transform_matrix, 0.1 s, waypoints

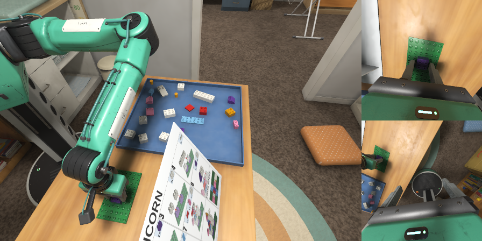R 499 10 1102, 0 0 -100, 0 -100 0, 110. L 596 286 821, 1 0 -100, -62 -78 -1, 40. Base. Camera 865 385 1398, -57 29 -77, 49 87 -3
right matrix: 1.000 -0.001 0.000 0.499 -0.001 -1.000 0.000 0.010 0.000 0.000 -1.000 1.102; gripper: 0.110
left matrix: 0.782 -0.623 0.007 0.596 -0.623 -0.782 0.005 0.286 0.002 -0.008 -1.000 0.821; gripper: 0.040
base: 0.000 0.000 0.000

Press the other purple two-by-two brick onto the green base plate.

right matrix: 1.000 0.000 -0.001 0.498 0.000 -1.000 -0.001 0.010 -0.001 0.001 -1.000 1.102
left matrix: 0.782 -0.623 0.003 0.589 -0.623 -0.782 0.011 0.294 -0.005 -0.011 -1.000 0.840; gripper: 0.046
